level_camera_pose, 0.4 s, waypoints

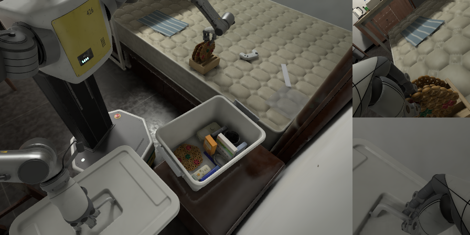R -237 643 147, 0 100 0, 63 0 -78, 3, tips 17 39 134, 26 58 136, 7 59 135, -11 47 60. L 231 810 1268, -2 100 1, 69 2 -73, 3, tips 17 -38 134, 26 -58 135, 7 -58 136, -11 -46 60. Base. Camera 993, 1 79 61, 100 -1 0
R441661287500600500563500422003t500500500i500500500m500500500r500500500 L558702567498600501569502427003t500500500i500500500m500500500r500500500 B500500500

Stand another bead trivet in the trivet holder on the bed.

R441661287500600500563500422000t494519493i497490496m499493497 L558714567498600502568503427000t499483494i498507498m499509496r500501501
